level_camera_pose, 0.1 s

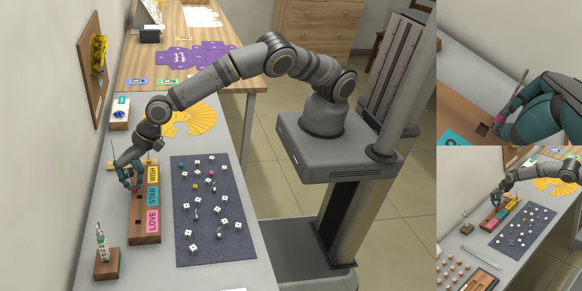R -194 607 610, 17 95 -25, -98 14 -14, 3, tips 13 27 104, 13 48 105, 5 37 55. Camera 665, 3 60 80, 100 -5 0
R451652403517595475402514486003t500500500i500500500m500500500

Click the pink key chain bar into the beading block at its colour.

R455652390521596480403519487000t501511497i502489496m500500499
